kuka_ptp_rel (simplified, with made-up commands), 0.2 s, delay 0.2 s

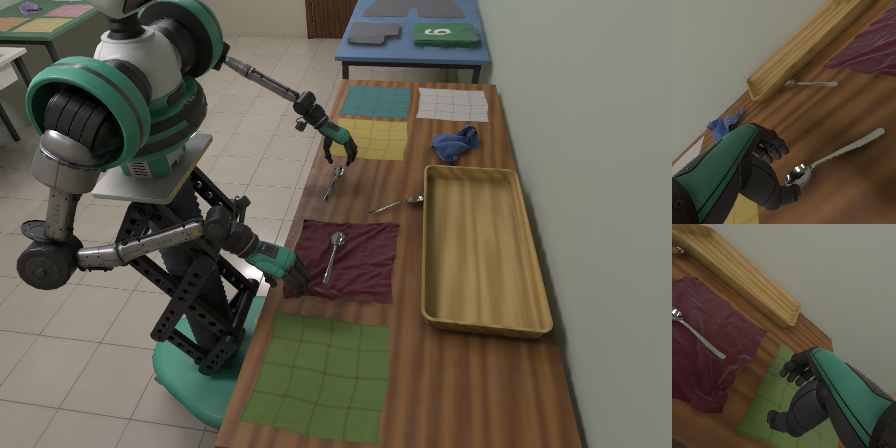R joints -29 23 -7 135 0 -61 24, 334 -203 901, 9 1 -100, 100 0 9, 50, tips 15 14 124, 21 79 125, 4 79 125, -13 80 122, -28 81 110. L joints -33 59 4 107 45 -29 12, 362 399 838, 4 0 -100, -99 12 -4, 45, tips 15 -17 125, 21 -77 126, 4 -77 126, -13 -78 122, -28 -79 110. Torso joints 380. Base. Camera 575 -858 1680, -14 74 -66, 99 15 -3

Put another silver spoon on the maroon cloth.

R: GRIP(49.9)
L: PTP_REL {A1 0.95, A2 -0.49, A3 -1.14, A4 -0.87, A5 -0.30, A6 0.41, A7 -0.33}
